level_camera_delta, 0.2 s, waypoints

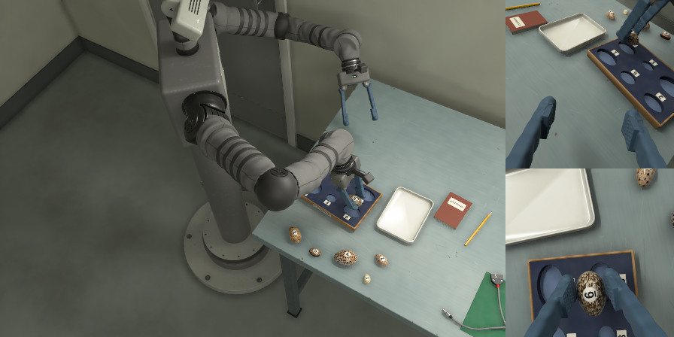R 162 1467 844, 25 95 -18, -59 1 -81, 33. L 202 1415 1123, 11 61 -78, -99 0 -14, 80. Camera 1540, -9 83 56, 99 11 0

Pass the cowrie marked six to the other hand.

R495520486500508500496 L500500500
